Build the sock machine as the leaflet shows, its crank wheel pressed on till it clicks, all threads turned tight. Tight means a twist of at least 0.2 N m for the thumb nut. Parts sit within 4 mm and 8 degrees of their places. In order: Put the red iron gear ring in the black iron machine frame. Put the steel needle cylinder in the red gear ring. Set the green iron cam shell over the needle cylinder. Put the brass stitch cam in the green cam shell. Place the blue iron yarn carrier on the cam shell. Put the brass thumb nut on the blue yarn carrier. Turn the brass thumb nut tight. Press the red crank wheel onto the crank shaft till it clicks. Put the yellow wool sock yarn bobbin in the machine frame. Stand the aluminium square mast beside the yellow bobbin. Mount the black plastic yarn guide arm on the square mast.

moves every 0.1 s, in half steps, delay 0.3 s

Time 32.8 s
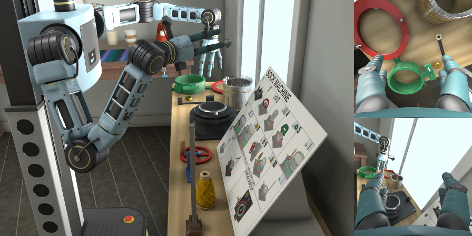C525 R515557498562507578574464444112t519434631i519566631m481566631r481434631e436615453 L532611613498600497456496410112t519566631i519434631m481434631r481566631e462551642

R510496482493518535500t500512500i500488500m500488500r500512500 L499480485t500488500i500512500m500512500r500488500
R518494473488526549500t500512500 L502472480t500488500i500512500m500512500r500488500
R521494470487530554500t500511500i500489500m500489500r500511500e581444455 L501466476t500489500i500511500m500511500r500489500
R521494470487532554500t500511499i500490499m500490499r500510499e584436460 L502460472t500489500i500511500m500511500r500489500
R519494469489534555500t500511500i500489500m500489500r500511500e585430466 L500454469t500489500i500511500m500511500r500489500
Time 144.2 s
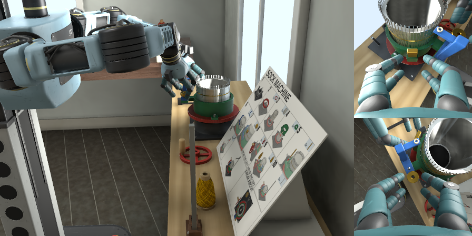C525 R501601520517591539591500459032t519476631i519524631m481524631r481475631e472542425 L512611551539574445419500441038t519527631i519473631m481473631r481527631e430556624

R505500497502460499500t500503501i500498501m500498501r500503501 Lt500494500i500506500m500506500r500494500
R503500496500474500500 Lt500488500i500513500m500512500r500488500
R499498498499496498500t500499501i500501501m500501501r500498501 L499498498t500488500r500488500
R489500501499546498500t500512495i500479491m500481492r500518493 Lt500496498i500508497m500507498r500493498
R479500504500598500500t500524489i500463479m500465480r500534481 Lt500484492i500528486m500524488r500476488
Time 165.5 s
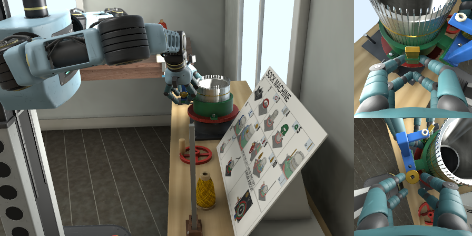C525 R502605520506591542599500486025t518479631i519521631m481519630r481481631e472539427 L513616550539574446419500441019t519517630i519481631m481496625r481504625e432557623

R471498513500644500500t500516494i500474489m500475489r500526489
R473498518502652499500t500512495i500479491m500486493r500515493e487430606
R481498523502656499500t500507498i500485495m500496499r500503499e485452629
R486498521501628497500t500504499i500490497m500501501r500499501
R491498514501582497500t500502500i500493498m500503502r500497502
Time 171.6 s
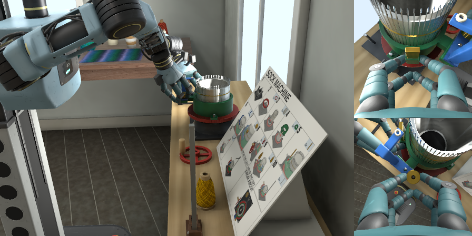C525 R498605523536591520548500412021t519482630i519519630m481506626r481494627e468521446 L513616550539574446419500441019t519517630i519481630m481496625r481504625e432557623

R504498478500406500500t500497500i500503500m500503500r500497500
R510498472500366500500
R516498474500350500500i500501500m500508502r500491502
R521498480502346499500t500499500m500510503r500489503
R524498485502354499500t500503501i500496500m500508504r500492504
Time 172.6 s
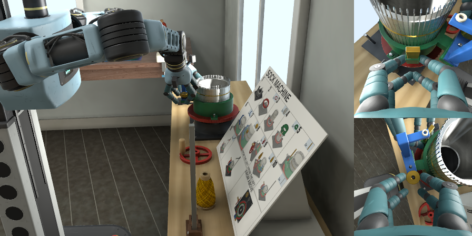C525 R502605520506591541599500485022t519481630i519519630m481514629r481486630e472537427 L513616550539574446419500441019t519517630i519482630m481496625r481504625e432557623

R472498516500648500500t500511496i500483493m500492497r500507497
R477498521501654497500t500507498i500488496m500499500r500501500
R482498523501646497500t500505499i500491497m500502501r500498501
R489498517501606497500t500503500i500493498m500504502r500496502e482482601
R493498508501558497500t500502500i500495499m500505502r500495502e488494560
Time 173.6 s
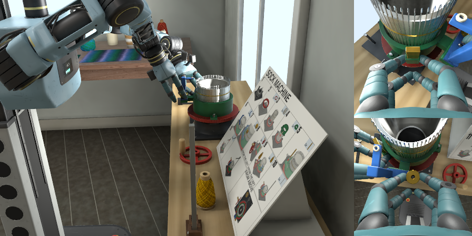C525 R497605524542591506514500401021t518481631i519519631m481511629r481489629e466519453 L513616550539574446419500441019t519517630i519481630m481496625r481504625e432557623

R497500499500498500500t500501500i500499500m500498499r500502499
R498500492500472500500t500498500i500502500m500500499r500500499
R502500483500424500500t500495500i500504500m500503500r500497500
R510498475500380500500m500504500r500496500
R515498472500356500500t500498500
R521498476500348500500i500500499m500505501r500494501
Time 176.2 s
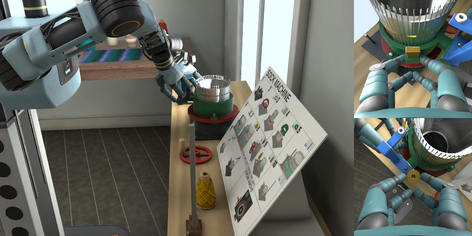C525 R499605521522591535585500447027t518479630i519522630m481512627r481488627e470528431 L513616550539574446419500441019t519517630i519481630m481496625r481504625e432557623

R484498504499564498500t500506498i500487497m500490497r500510497
R475498508499616498500t500514494i500475491m500477490r500523490
R471498513500642500500t500501499i500497500m500501500r500498500e472398591
R473498518502652499500t501499501i500500501
R480496522502654499500i500500501r500488504
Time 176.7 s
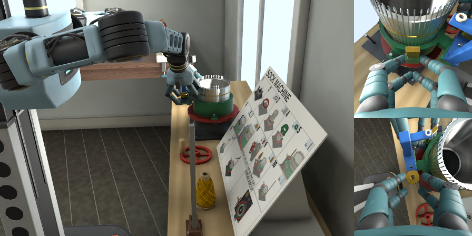C525 R501605521513591539595500468021t518482631i519519630m481515630r481486630e471529431 L513616550539574446419500441019t519517630i519481630m481496625r481504625e432557623

R488496520501628497500t501494501i500504500m500511502r500489502
R492498511501580497500t500494500i500504500
R496498497501508497500t500496500
R501500484500436500500i500501499
R508500476500384500500t500501500e518520396
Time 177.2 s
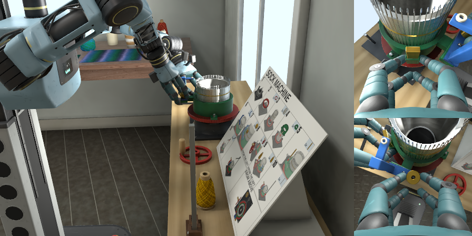C525 R498605524540591510523500403027t519478631i519522631m481520631r481480631e466518453 L513616550539574446419500441019t519517630i519482630m481496625r481504625e432557623

R513498473500356500500i500499500
R519498477502348499500
R524498481502346499500
R523498488502372499500t500501500i500499500m500499500r500501500
R514500493502420499500t500512497i500483495m500483495r500517495
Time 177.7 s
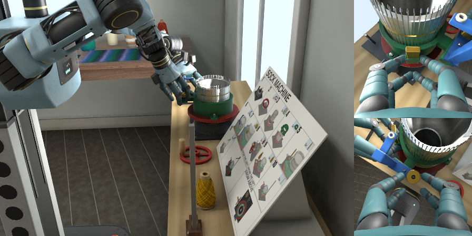C525 R499605522529591529571500430031t519476631i519524631m481523631r481477631e469523435 L513616550539574446419500441019t519517630i519481630m481496625r481504625e432557623

R499498498502492499500t500505500i500495500m500496500r500504500
R483498502502564499500t500512496i500482494m500483494r500517494
R474498507500616500500t500519491i500472486m500477488r500523488
R471498513500644500500t500516493i500476489m500482491r500518491e470396594
R473498518500652500500t500513496i500480492m500494498r500506498e468412625
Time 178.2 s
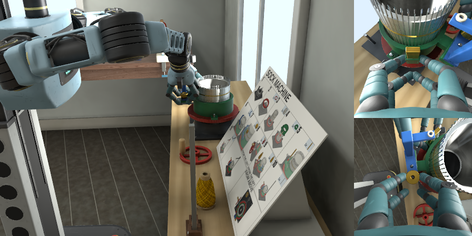C525 R502605520507591541598500482023t519480631i519519631m481515629r481485629e471533429 L513616550539574446419500441019t519517630i519481630m481496625r481504625e432557623

R481498523501654497500t500509498i500485495m500499501r500501501e467442641
R486498521501628497500t500505499i500492498m500499500r500501500e475474621
R491498514501580497500t500501499i500500499m500499499r500501499
R497498499501508497500t500498499i500502500m500501499r500499499
R502498483500434500500t500497499i500503499m500503499r500497499
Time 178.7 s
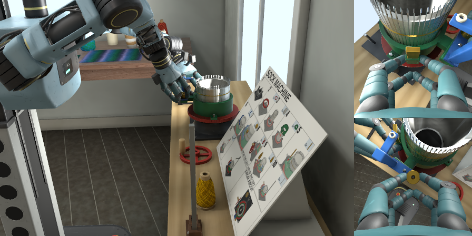C525 R498605523538591516538500407020t519482631i519518631m481506627r481493627e465517451 L513616550539574446419500441019t519517630i519481630m481496625r481504625e432557623

R507498474500382500500t500497500i500502500
R512498471500356500500i500501500
R519500477502348499500i500501500m500509503r500492503
R525500483502346499500t500499501m500511504r500489504
R523498488502372499500t500503501i500496500m500508505r500492505
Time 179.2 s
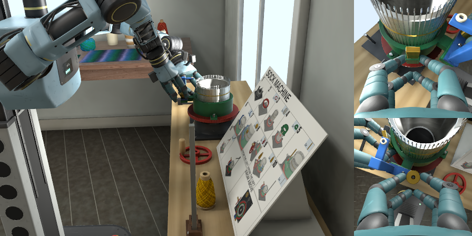C525 R498605522535591522554500416027t519479630i519522631m481509626r481491626e467519441 L513616550539574446419500441019t519517630i519481630m481496625r481504625e432557623

R514500493504420498500
R498498496502492499500t500503499i500494499m500497500r500503500
R483498502502564499500t500512495i500481493m500481493r500519493e487444523
R474498507500616500500t500518493i500473488m500473487r500527487e473398561
R471498513500642500500t500515494i500477489m500480490r500520490e467390598
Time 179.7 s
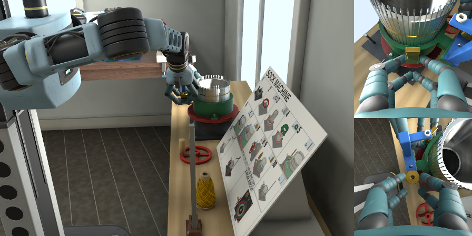C525 R502605520505591542599500488024t519480631i519520631m481519631r481481631e472535428 L513616550539574446419500441019t519517630i519482630m481496625r481504625e432557623

R473498518500652500500t500512496i500480492m500491496r500509496
R481498523501654497500t500508498i500485495m500497499r500503499
R486498521501630497500t500505499i500489497m500500501r500500501
R491498514501582497500t500504500i500492498m500503502r500497502
Rt500503500i500494498m500504502r500496502
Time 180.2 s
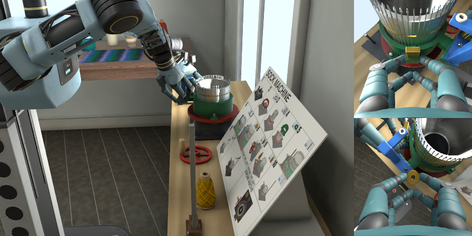C525 R498605522533591524557500418019t519482630i519518630m481506626r481494626e466517446 L513616550539574446419500441019t519517630i519482630m481496625r481504625e432557623

Rt500502500i500495499m500505502r500495502
R496498497t500501500i500496499m500505502r500495502
Ri500497499m500505501r500495501
Rt500501499i500498499m500502500r500498500
Rt500501500i500499500m500499500r500501500
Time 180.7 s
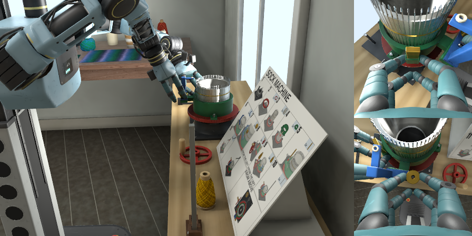C525 R497605524542591506514500401021t519481631i519519631m481510629r481490629e464516456 L513616550539574446419500441019t519517630i519481630m481496625r481504625e432557623

R498500496500490500500t500499500i500501500m500498499r500502499
R501500488500448500500t500497500i500503500m500501500r500499500
R505500479500400500500t500495500i500505500m500504500r500496500e519512409
R510498472500364500500t500495500
R518498473502350499500t500502500i500498500m500501500r500499500
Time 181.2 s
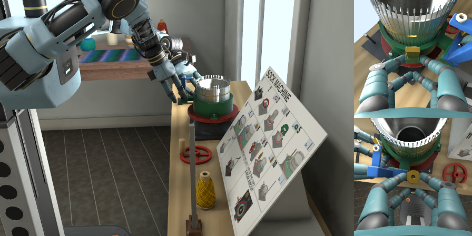C525 R497605524541591507516500401024t519481631i519521631m481512629r481488629e464516454 L513616550539574446419500441019t519517630i519481630m481496625r481504625e432557623

R522498477502348499500i500495500m500502501r500498501
R526500484502356499500t500505500i500494500
R519500488502396499500t500502500i500497499m500503501r500497501
R506500495502452499500t500508497i500486495m500489496r500511496
R491498500501530497500t500519492i500471486m500473487r500527487
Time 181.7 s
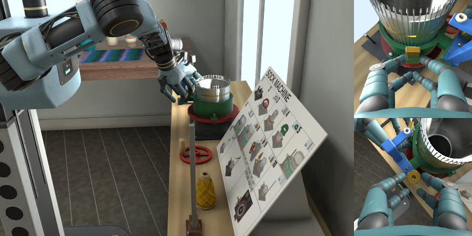C525 R500605521518591537590500456026t519480631i519522631m481516630r481484630e470529430 L513616550539574446419500441019t519517630i519481630m481496625r481504625e432557623

R479498507499592498500t500523489i500466481m500468481r500532481e479416542
R471496510500632500500t500516493i500475488m500484492r500516492
R472496515502648499500t500513495i500479491m500490495r500510495
R477496521502654499500t500513495i500478490m500489495r500511495
R482496523501648497500t500511496i500482492m500491495r500509495
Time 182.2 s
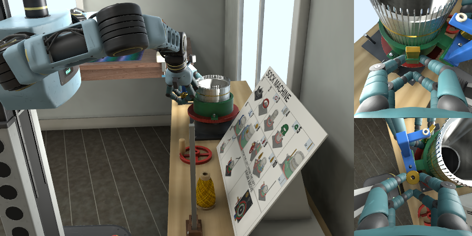C525 R500605521517591537591500459019t519482630i519518630m481505626r481495626e469524434 L513616550539574446419500441019t519517630i519482630m481496625r481504625e432557623

R489496517501604497500t500504499i500494498m500497498r500503498
R494496505501548497500t500499500i500501500m500501500r500499500
R499498489501468497500t500497500i500503500m500503500r500497500e502498474
R504498478500406500500t500496500i500503500m500504500r500496500e515508416
R509498473500366500500m500503500
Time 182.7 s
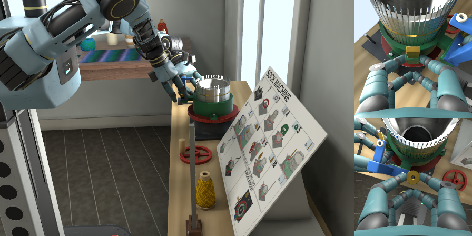C525 R497605524541591508519500402021t519482630i519519631m481506627r481494627e464515455 L513616550539574446419500441019t519517630i519482630m481496625r481504625e432557623

R517498476500350500500t500499501i500501500m500511504r500489504
R523498479502346499500t500504499i500492498m500503502r500498502
R526500484502354499500t500513497i500479493m500486496r500514496
R519500488504396498500t500525489i500462480m500466480r500534480
R506500495504452498500t500531482i500455466m500459466r500541466
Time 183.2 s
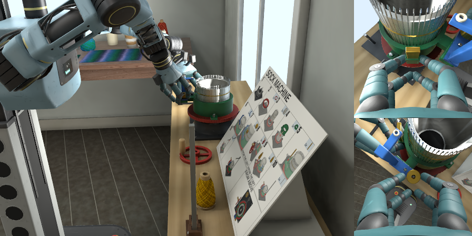C525 R499605521526591532578500438028t519478631i519522631m481513629r481486629e469523434 L513616550539574446419500441019t519517630i519482630m481496625r481504625e432557623

R489498501502530499500t500528484i500459471m500468474r500531474
R478498505500592500500t500526487i500462475m500471478r500529479e478414545
R471498510500634500500t500523489i500464478m500473481r500526482e465386585
R472498516500650500500t500522490i500465480m500475483r500525484e459394620
R477498521500654500500t500521491i500467481m500476485r500524485e459426638
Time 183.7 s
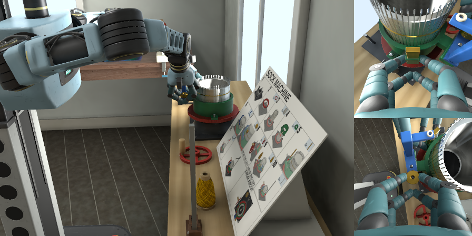C525 R501605520510591541597500476018t519483629i519517630m481505627r481495626e470529430 L513616550539574446419500441019t519517630i519482630m481496625r481504625e432557623

R482498523501646497500t500515494i500474487m500482489r500518489
R489498517501604497500t500505499i500491497m500493497r500506497
R494498505501548497500t500499500i500501500m500501500r500499500
R500498491502470499500t500497500i500503500m500503500r500497500
R505498479500406500500t500497500i500503500m500503500r500497500
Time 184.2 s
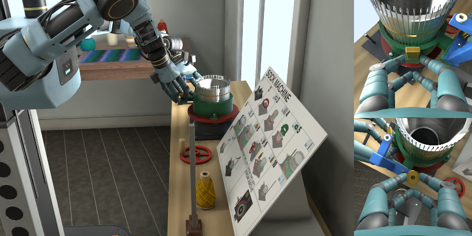C525 R498605524540591512529500404019t519482629i519517630m481505627r481495627e463514455 L513616550539574446419500441019t519517630i519482630m481496625r481504625e432557623

R510498472500366500500
R516498474500350500500t500501502i500499501m500511504r500488504
R521500480502348499500t500502500i500493498m500504501r500496501
R524500485502356499500t500509497i500483494m500489496r500511496
R518500491504394498500t500501500i500497499m500499500r500501500
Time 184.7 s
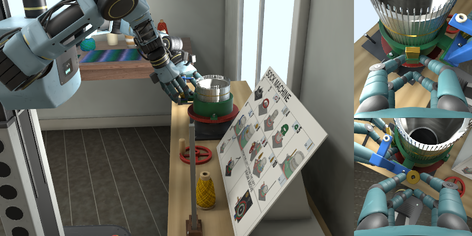C525 R498605522532591526563500422026t519479630i519522630m481509628r481491628e467519439 L513616550539574446419500441019t519517630i519482630m481496625r481504625e432557623

R508498494502446499500t500512496i500481493m500485493r500515493
R491498500501524497500t500523490i500467482m500475484r500525484e494474510
R479498504499588498500t500527487i500462477m500470479r500530479e477414543
R471498510499630498500t500523489i500466481m500476484r500524484
R472498515502648499500t500521491i500468483m500478486r500522487
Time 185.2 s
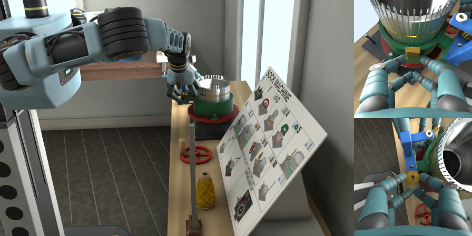C525 R502605520505591542599500487020t519482630i519518630m481506627r481494627e471533429 L513616550539574446419500441019t519517630i519482630m481496625r481504625e432557623

R476498519502654499500t500519492i500470485m500480488r500519489
R482498523502650499500t500514495i500476490m500485492r500515492e459456643
R489498517501610497500t500506498i500490497m500494497r500506497
R493498508501554497500t500499500i500501500m500501500r500499500
R498498492501476497500t500497500i500503500m500503500r500497500
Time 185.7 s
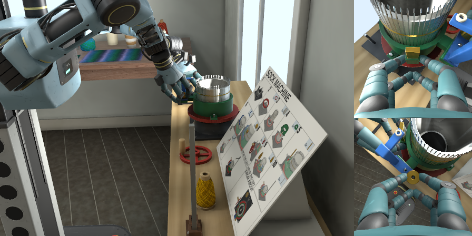C525 R498605523536591520549500413018t518483629i519518630m481505627r481495627e464514450 L513616550539574446419500441019t519517630i519482630m481496625r481504625e432557623

R504498478500410500500t500496500i500503500m500504500r500496500
R510500472500368500500
R516500474500352500500t500501501i500498500m500511503r500489503
R521500480502350499500t500503500i500492498m500503502r500497502
R526498484502354499500t500500501i500498500m500506503r500494503
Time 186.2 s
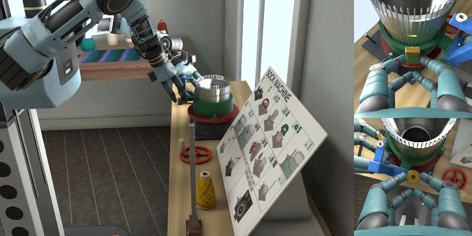C525 R498605523538591518543500410026t518479630i519522631m481509627r481491627e464514447 L513616550539574446419500441019t519517630i519482630m481496625r481504625e432557623

R520498490502390499500t500501501
R508500494502440499500t500511496i500481493m500484493r500515493
R493500499502516499500t500525488i500464480m500467480r500533480
R479498504499582498500t500529484i500458472m500462472r500538472e478422536
R472496507500628500500t500522489i500466480m500478485r500522485e462384580
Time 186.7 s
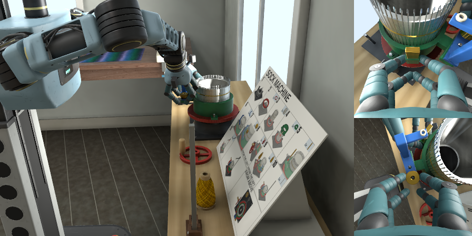C525 R502605520506591541599500484024t518479631i519520631m481516630r481484630e471533429 L513616550539574446419500441019t519517630i519482630m481496625r481504625e432557623

R471496513500648500500t500516493i500471485m500483490r500517490
R474498516502654499500t500516494i500470484m500482489r500518489
R479498520501652497500m500481489
R485498514501616497500t500515494m500482490r500518490 Li500551447
R488498508501568497500t500515494i500472486m500484491r500516491
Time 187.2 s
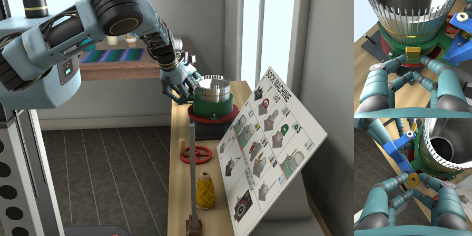C525 R499605522529591528569500428017t518484629i519518630m481505626r481495626e465515445 L513616549539574445419500442019t519518630i519482630m481496625r481504625e432557623

R491496500501528497500t500513495i500474487m500486492r500514492
Rt500512495i500476488m500487493r500513493
Rt500511496i500478489m500489494r500512494
Ri500479490r500511494
R496498497500500500500
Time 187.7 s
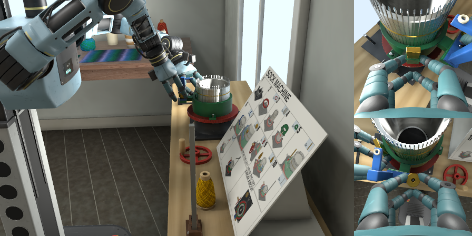C525 R498605525541591506515500401017t518483629i519517630m481505627r481495626e461513458 L513615550539574445419500442019t519517630i519482630m481496625r481504625e432557623

Rr500511494
hold
hold
R496498497500500500500
hold
R496498497 Lm500536464r500464464
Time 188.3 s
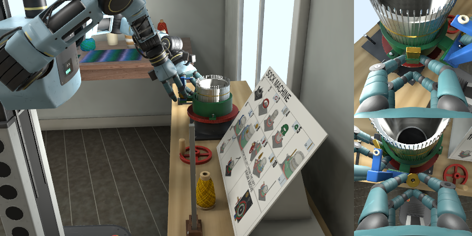C525 R498605525541591506515500401017t518483629i519517630m481505627r481494627e461513458 L513615550539574445419500442019t519517630i519482630m481496625r481504625e432557623

Rm500490494r500510494 Lm500535464r500465464
Rt501509497i500482492m500493495r500508495
Rt500503499i500493497m500498498r500502498 Lt500463477m500536464r500464464
Rt500499500i500501500m500503500r500497500 Lm500535464r500465464
Rt500497500i500503500m500505501r500495501 Lm500536464r500464464
Rt500495500i500505500m500506501r500494501
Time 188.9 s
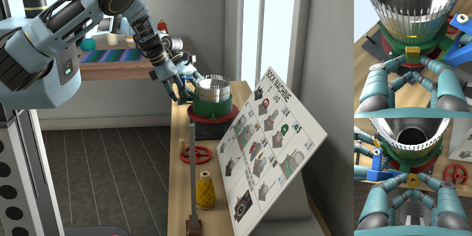C525 R498605525541591507515500401018t518483629i519517630m481506626r481494626e462513458 L513616550539574445419500442019t519517630i519482630m481496625r481504625e432557623

Rt500493501i500506500m500513503r500487503
Rt500492501i500505500m500513503r500487503
Rt500491502i500502501m500511503r500489503
Rt501490502m500507502r500493502
Rt501494502
